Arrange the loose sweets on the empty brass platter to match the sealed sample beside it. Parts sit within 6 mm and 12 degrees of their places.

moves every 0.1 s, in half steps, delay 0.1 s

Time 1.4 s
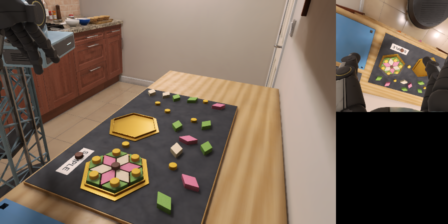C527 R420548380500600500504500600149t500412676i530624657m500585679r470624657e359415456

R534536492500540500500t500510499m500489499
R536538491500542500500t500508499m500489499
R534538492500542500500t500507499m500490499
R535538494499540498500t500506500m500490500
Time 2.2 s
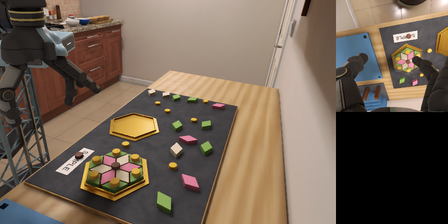C527 R434564377500600501559499581104t500431676i530624657m500558678r470624657e371423444

R534538492498542501500t500509500m500488498
R536538491499540498500t500509500m500488493
R534538492499540498500t500509500m500488488
R533536491500540500500t500509500m500489485
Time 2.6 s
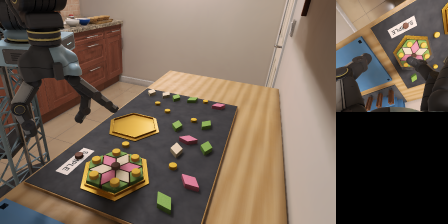C527 R441572375500600500580500560080t500440676i530624657m500543674r470624657e380427439

R535538494500542500500t500510500m500490489
R534540492499542498500t500510497m500490493
R534538492497540500500t500511492m500497498
R534536492498540501500t500511487m500497499
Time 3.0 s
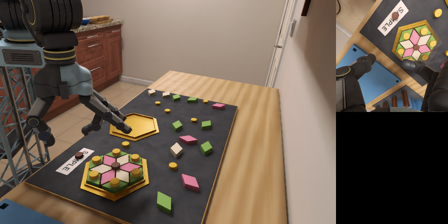C527 R448580374500600500595500533056t500451675i530624657m500530660r470624657e389432436

R535536494500540500500t500511484m500498500e538526484
R531534492499536498500t500510488
R521528495499530498500t500509493
R518520497500522500500t500503501m500499500
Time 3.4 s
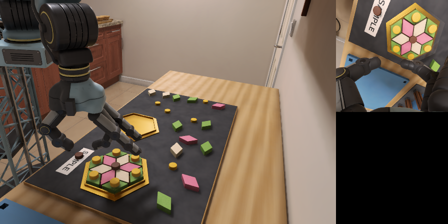C527 R455588372500600500600500506040t500465659i530624657m500528660r470624657e397438433

R512512499500512500500t500498505i500499501m500493498r500498501
Rt500495503i500500499m500499500r500500499
Rt500500498m500501500r500501499
Rt500502497
